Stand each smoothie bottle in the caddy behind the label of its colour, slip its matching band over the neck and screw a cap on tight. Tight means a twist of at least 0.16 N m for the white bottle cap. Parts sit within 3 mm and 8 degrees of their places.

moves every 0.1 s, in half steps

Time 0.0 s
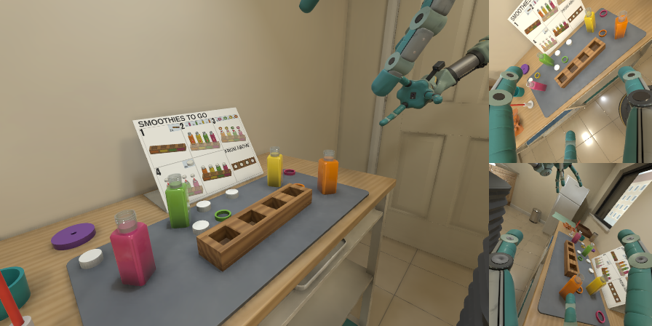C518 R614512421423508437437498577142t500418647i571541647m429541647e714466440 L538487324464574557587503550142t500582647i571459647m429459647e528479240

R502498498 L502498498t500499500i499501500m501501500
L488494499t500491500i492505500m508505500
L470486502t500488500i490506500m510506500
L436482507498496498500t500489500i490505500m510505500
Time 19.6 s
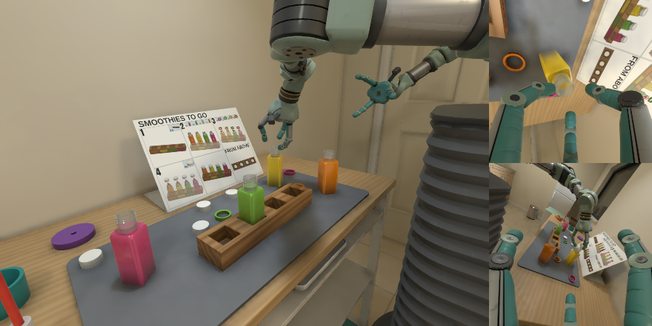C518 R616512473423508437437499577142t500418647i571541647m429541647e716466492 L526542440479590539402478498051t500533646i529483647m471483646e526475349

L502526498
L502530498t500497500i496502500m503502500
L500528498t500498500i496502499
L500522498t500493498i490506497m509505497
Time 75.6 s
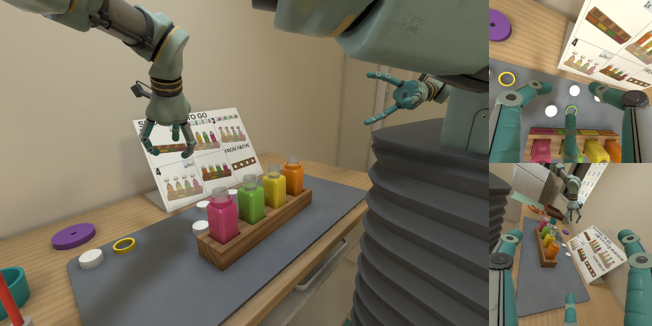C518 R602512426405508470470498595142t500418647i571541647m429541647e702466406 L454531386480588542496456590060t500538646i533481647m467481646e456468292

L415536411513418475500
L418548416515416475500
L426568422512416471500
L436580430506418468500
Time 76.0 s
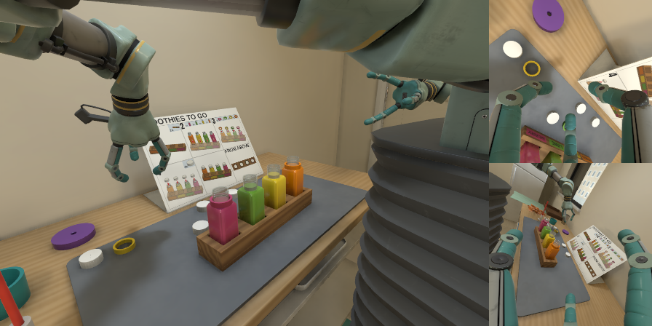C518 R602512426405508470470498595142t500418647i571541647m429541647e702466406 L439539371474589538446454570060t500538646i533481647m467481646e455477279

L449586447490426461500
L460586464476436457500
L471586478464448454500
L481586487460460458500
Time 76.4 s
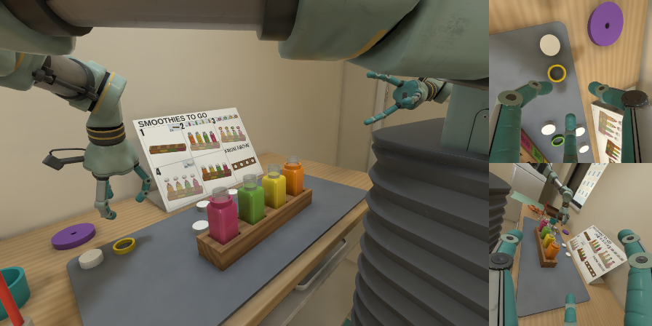C518 R602512426405508470470498595142t500418647i571541647m429541647e702466406 L430556363485597518413478544060t500538646i533481647m467481646e454480286

L488586491466472468500
L494582496477484479500
L498566496489492489500
L500544496
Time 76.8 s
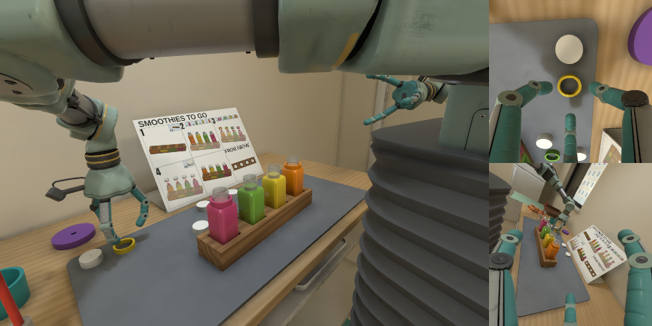C518 R602512426405508470470499595142t500418647i571541647m429541647e702466406 L429571362500600500406500534060t500538646i533481647m467481646e454484301

L502522496
hold
hold
hold
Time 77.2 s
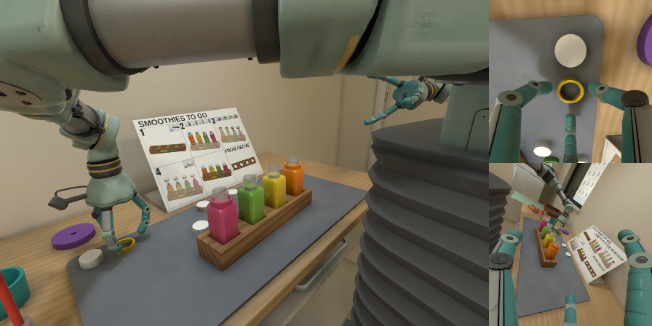C518 R602512426405508470470498595142t500418647i571541647m429541647e702466406 L429574362500600500406500533060t500538646i533481647m467481646e454486302

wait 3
L502496500
hold
hold
L500502496
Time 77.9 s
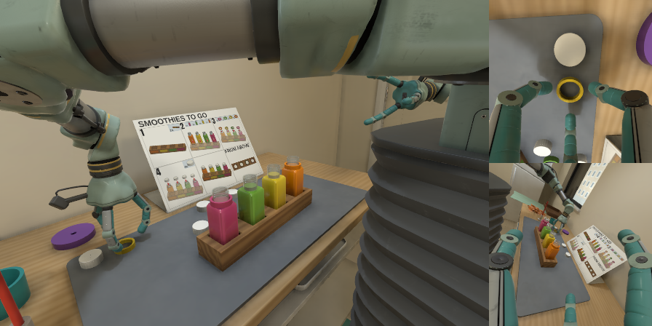C518 R602512426405508470470498595142t500418647i571541647m429541647e702466406 L429574362500600500406500533060t500538646i533481647m467481646e454486302

L500508496
L500514494
L500518496t500497500i497502500m503502500
L500516496i496502499m504502499
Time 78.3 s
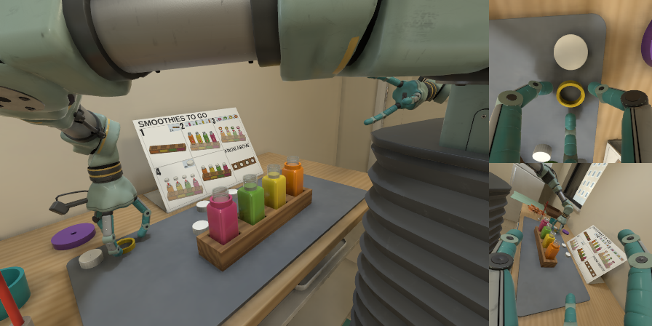C518 R602512426405508470470498595142t500418647i571541647m429541647e702466406 L429577361500600500406500534057t500537646i532482647m468482646e454487302

L502512498i497502500m502501500
L502506498t500491500i492505500m508505500
L502504498t500489501i490506501m509505501
Lt500490500i491505500m509505500
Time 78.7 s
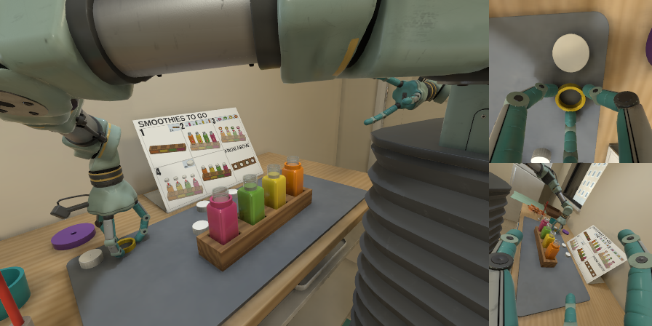C518 R602512426405508470470498595142t500418647i571541647m429541647e702466406 L429579361500600500406500533042t500528647i525485647m475485647e454488303

Lt500498499i496502498m503502499
Lt500495497i491505495m508505496
Lt500491495i486508493m513508493
Lm512507494
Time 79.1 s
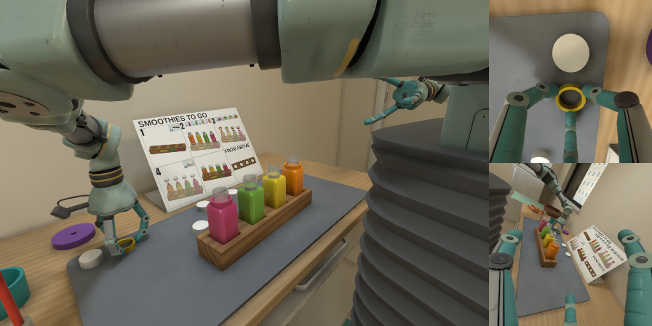C518 R602512426405508470470499595142t500418647i571541647m429541647e702466406 L429579361500600500406500534040t500528646i524486646m475486646e454488303

L502494498i488507495m512506495
L502474498502498502500t500491497
L504448498504500504500
L510412499511500513500
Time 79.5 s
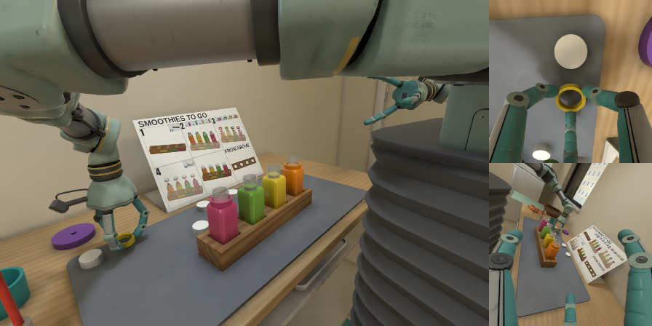C518 R602512426405508470470499595142t500418647i571541647m429541647e702466406 L429574361499600501406498533040t500528646i524486646m475486646e454487301

L518388499523502521500e498450422
L532378502534504530500
L546382504542506536500
L565390512542508534500
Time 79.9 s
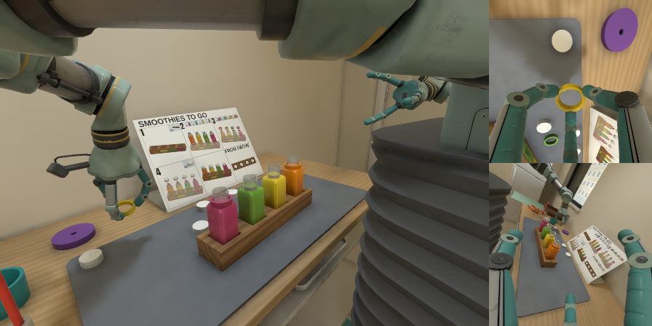C518 R602512426405508470470498595142t500418647i571541647m429541647e702466406 L433556362483597519408478533040t500528646i524486646m475486646e454480284

L583398520539508528500
L601410527527510513500
L610426532516510503500
L620444534506512496500
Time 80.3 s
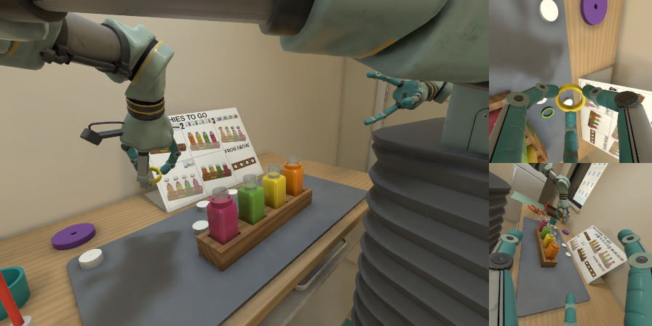C518 R602512426405508470470498595142t500418647i571541647m429541647e702466407 L449539367474589538414461532040t500528646i524486646m475486646e455479275

L624456537502512492500e495466554
L630470537503512490500e496464568
L630478535501512488500e498464576
L632486537497512488500e501462594
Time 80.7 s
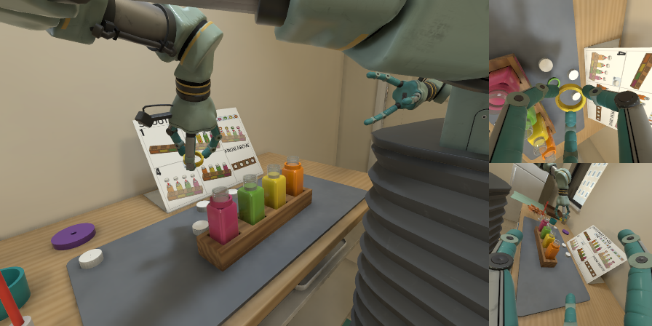C518 R602512426405508470470499595142t500418647i571541647m429541647e702466406 L474533375482589541414465538040t500528646i524486646m475486646e455473285

L630492537487512483500
L628498539471510480500
L626498541455508478500
L626500543447508481500
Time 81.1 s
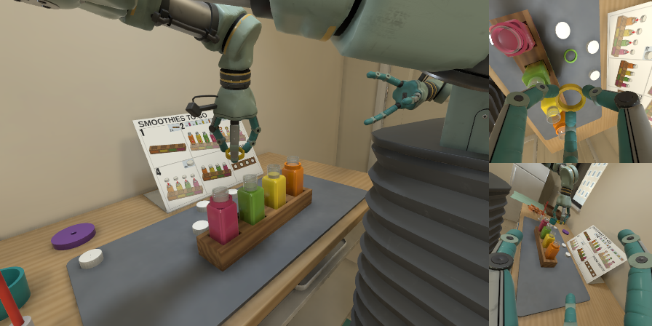C518 R602512426405508470470498595142t500418647i571541647m429541647e702466406 L497533381494597524414483548040t500528646i524486646m475486646e458466308

L624504541447506485500
L610514534460504492500e562482646
L587526525476502495500e552500609
L551534513490500497500
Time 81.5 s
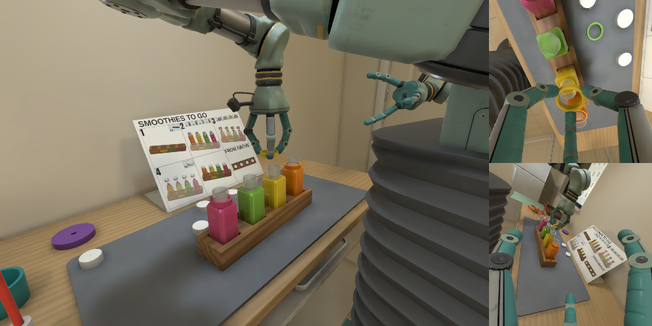C518 R602513426405508470470499595142t500418647i571541647m429541647e702466406 L515535386499600502414498552040t500528646i524486646m475486646e468461335

L522534503
L504522498
hold
hold
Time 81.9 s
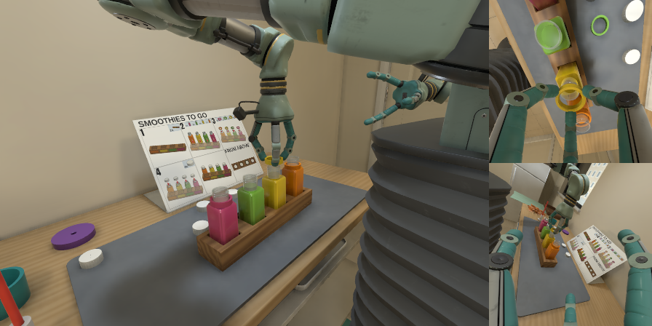C518 R602512426405508470470498595142t500418647i571541647m429541647e702466406 L518540387500600500414500552040t500528646i524486646m475486646e470464339

hold
L500500496
L498502494
L496506492
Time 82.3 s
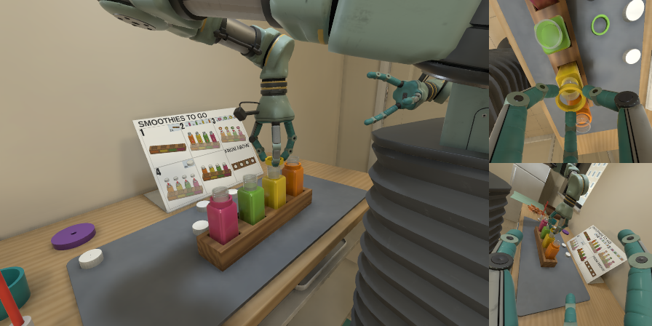C518 R602512426405508470470499595142t500418647i571541647m429541647e702466406 L518540387500600500414500552040t500528646i524486646m475486646e470464339

L496508494
L498510496
L500512498
L500512498
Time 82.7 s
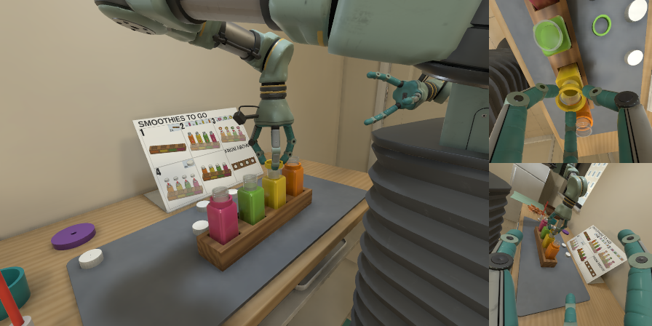C518 R602512426405508470470499595142t500418647i571541647m429541647e702466406 L518542387500600500414500552040t500528646i524486646m475486646e469465339

L500512498
L500510496
L500510496
L498510496
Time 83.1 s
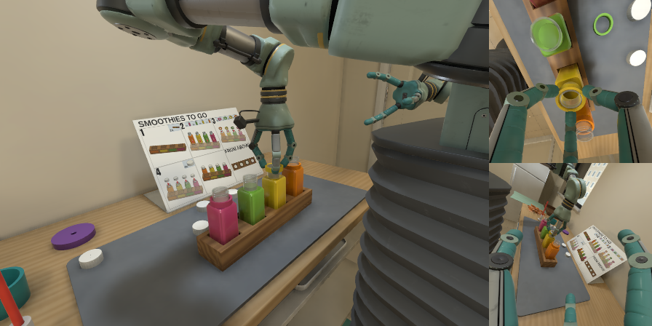C518 R602512426405508470470499595142t500418647i571541647m429541647e702466406 L518545387500600500414500552040t500528646i524486646m475486646e469467339

L498510498i489508495
L498510498
L500510498
L500512496
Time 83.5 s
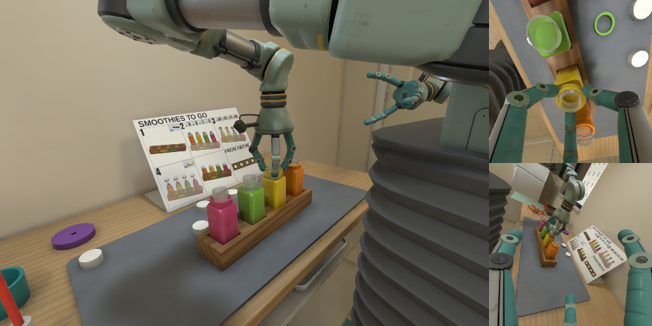C518 R602512426405508470470499595142t500418647i571541647m429541647e702466406 L518547387500600500414500552040t500528646i524487646m476486646e469468339

L500512496
L498512496
L498508498
L498506498
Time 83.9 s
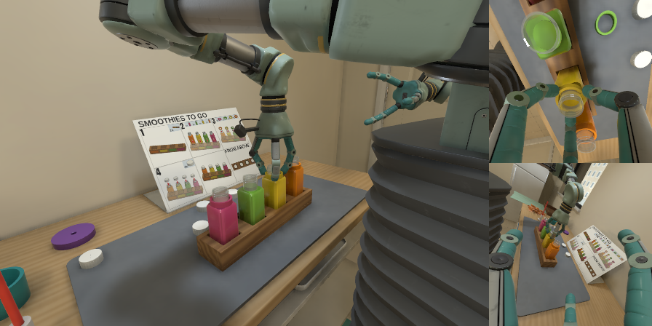C518 R602512426405508470470499595142t500418647i571541647m429541647e702466406 L518550386500600500414500552040t500528646i525487646m476486646e469470340

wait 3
L500498498t500493498i491505497m508505497
L500496498t500498499i497502499m503502499
L500494498t500501500i501500500m499500500
Lt500502500i502499500m498499500
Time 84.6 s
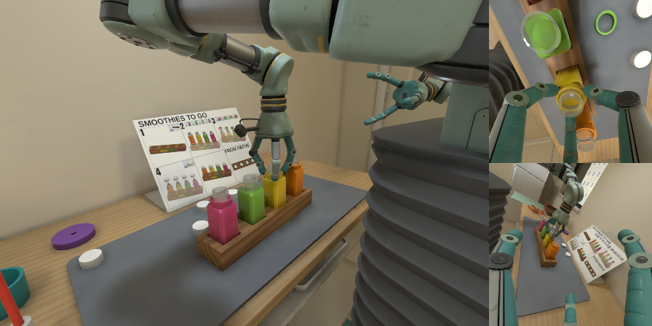C518 R602512426405508470470499595142t500418647i571541647m429541647e702466406 L518549387500600500414500552043t500530646i526486646m474486646e469470340

Lt500503500i503499500m497498500
Lt500504500i503498500m497498500
L498498496t500507500i506496500m494496500
Li505496500
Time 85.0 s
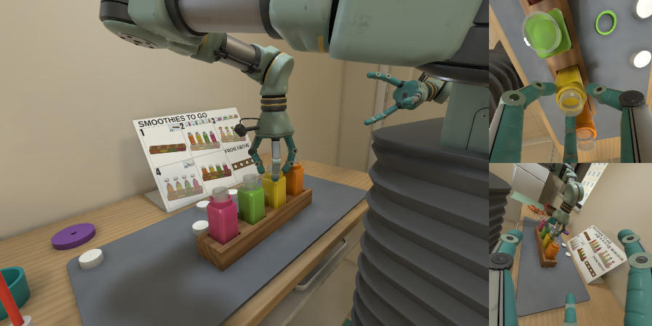C518 R602512426405508470470499595142t500418647i571541647m429541647e702466406 L518549387500600500414500552054t500536646i530484646m470483646e469470340

Lm496497501
L498498496t500502501
L496500496
Li501499500
hold
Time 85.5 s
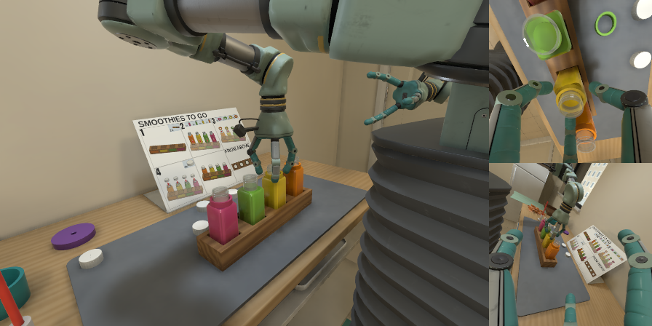C518 R602512426405508470470499595142t500418647i571541647m429541647e702466406 L517549386500600500414500552060t500539647i533482646m467481647e469470339

hold
L500474496
L498450498502500500500
L484430497512500501500
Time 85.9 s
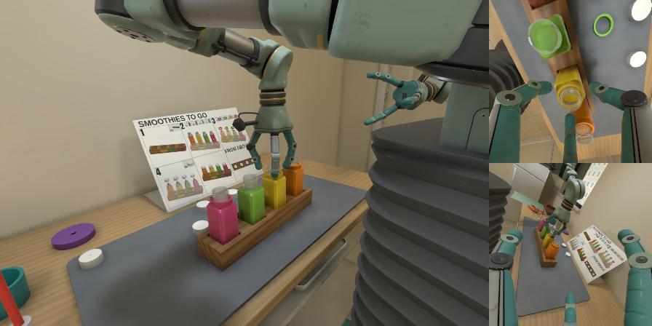C518 R602512426405508470470499595142t500418647i571541647m429541647e702466406 L517544386500600501414499552061t500539647i533481646m467481647e469468339

L468432496524498499500
L448448497534494500500
L432470498540490502500
L410494501534486504500
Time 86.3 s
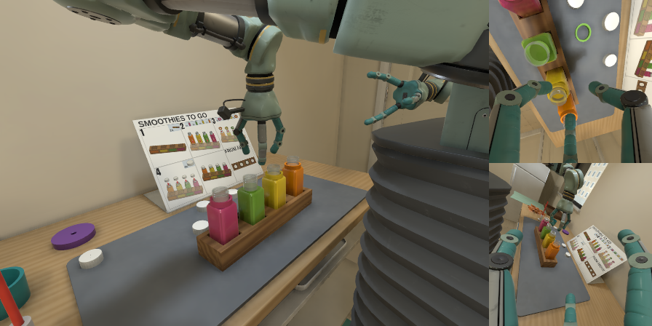C518 R602512426405508470470498595142t500418647i571541647m429541647e702466406 L510537387499598518413491548061t500539647i533481646m467481647e463465326

L394516504526482505500e466528418
L392546506514480503500
L401572507504480502500
L424592506492480498500
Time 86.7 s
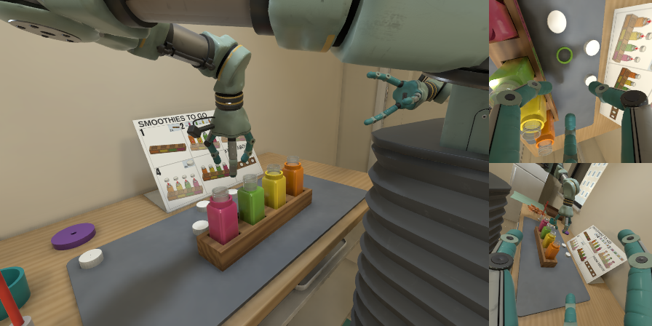C518 R602512426405508470470498595142t500418647i571541647m429541647e702466406 L490545389495596528408484535061t500539647i533481646m467481647e458472314

L446598505480482495500
L468590504470486492500
L482580503464490490500
L490578501466494490500
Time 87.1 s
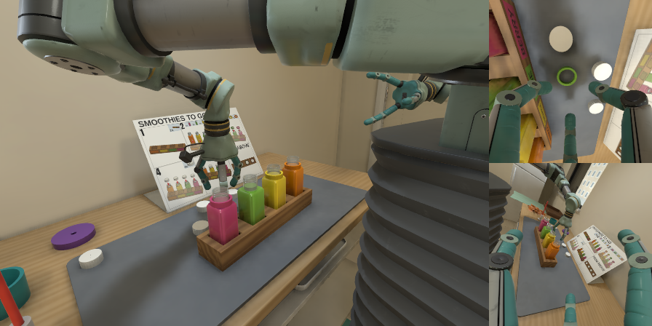C518 R602512426405508470470499595142t500418647i571541647m429541647e702466406 L483562390498599510405495529061t500539647i533481646m467481647e459479320

L496580500472496493500e523532565
L498568498482498497500e517534549
L500548498492498500500e512526531
L500524498
